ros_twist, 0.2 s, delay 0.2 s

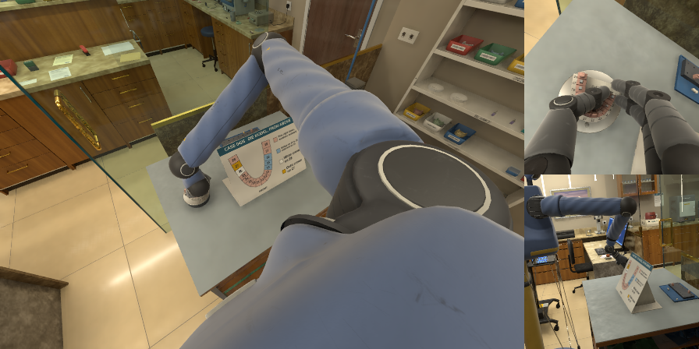R 703 -223 961, 61 -16 -77, 10 -95 28, 4, tips 0 -14 176, 15 9 177, -15 16 178. Base. Head -45 52. Camera 111 -60 1732, 43 -43 -79, -71 -71 0

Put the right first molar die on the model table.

twist: {linear: {x: 0.000, y: 0.000, z: 0.000}, angular: {x: 0.00, y: 0.00, z: 0.00}}
gripper: {position: 0.014}
thumb: {thumb_x: 0.000, thumb_y: -0.018, thumb_z: 0.000}
index: {index_x: 0.000, index_y: 0.014, index_z: 0.000}
middle: {middle_x: 0.000, middle_y: 0.016, middle_z: 0.001}
cmd_vel: {linear: {x: 0.000, y: 0.000}, angular: {z: 0.00}}
head: {pan: 0.00, tilt: 0.00}
